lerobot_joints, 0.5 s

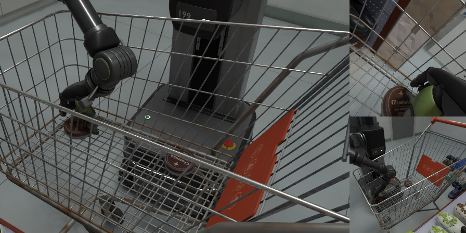R joints 114 35 44 113 89 89 -9, 396 -173 462, 2 1 -100, -17 -99 -2, 60, tips 16 -3 113, 17 98 110, 6 50 67, -12 47 60, -26 43 54. Torso joints 386. Camera 917 255 1017, -73 -26 -63, -39 92 8
{"j1.pos": 113.6, "j2.pos": 35.0, "j3.pos": 43.8, "j4.pos": 113.2, "j5.pos": 89.2, "j6.pos": 89.1, "j7.pos": -9.3, "grip.pos": 72, "thumb_x.pos": 15.6, "thumb_y.pos": -2.6, "thumb_z.pos": 113.4, "index_x.pos": 17.0, "index_y.pos": 97.6, "index_z.pos": 109.8, "middle_x.pos": 6.5, "middle_y.pos": 49.6, "middle_z.pos": 67.0, "ring_x.pos": -12.2, "ring_y.pos": 46.8, "ring_z.pos": 59.7, "little_x.pos": -25.8, "little_y.pos": 43.3, "little_z.pos": 54.2, "t1.pos": 385.7}

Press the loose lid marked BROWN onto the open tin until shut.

{"j1.pos": 115.9, "j2.pos": 35.3, "j3.pos": 45.2, "j4.pos": 113.4, "j5.pos": 91.9, "j6.pos": 91.4, "j7.pos": -11.0, "grip.pos": 73, "thumb_x.pos": 16.4, "thumb_y.pos": -2.1, "thumb_z.pos": 113.6, "index_x.pos": 17.0, "index_y.pos": 99.9, "index_z.pos": 109.3, "middle_x.pos": 6.5, "middle_y.pos": 49.6, "middle_z.pos": 69.7, "ring_x.pos": -12.2, "ring_y.pos": 45.8, "ring_z.pos": 63.2, "little_x.pos": -25.8, "little_y.pos": 43.3, "little_z.pos": 58.3, "t1.pos": 385.7}
